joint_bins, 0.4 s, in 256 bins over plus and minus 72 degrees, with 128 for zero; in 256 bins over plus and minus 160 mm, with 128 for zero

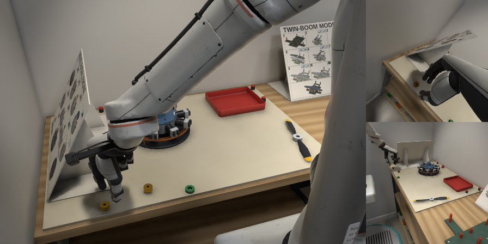R joints -57 3 133 -68 32 85, 384 371 81, 0 0 -100, 96 27 0, 34, tips 21 39 177, 34 94 178, 9 94 178, -14 57 94, -30 55 85. Torso joints 508. Base. Camera -248 370 628, 82 -24 -52, -29 -96 -2

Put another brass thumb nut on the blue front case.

126 135 124 123 127 136 64 128 128 128 128 128 128 128 128 128 128 128 128 128 128 128 128 128 128 128
